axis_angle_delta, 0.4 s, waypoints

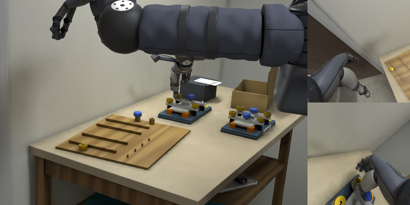R 533 -660 68, 7 -19 -98, 31 -93 20, 42, tips 15 17 125, 24 73 126, 7 74 125, -10 40 66, -21 39 59. L 610 -3 358, 0 0 -100, -100 0 0, 96, tips 15 12 123, 21 -106 124, 4 -106 125, -13 -107 122, -28 -104 102. Base. Camera 72 1142 578, 28 -92 -29, -95 -30 6

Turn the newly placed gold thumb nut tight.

right position: -0.3 -3.7 0.0; rotation: -0.85 0.50 -0.19 0.1; gripper: 3.6; thumb: -0.1 0.5 -0.1; middle: 0.0 0.1 0.0; ring: 0.0 0.0 0.0; little: 0.0 0.0 0.0
left position: 0.1 0.0 0.0
base: 0.0 0.0 0.0
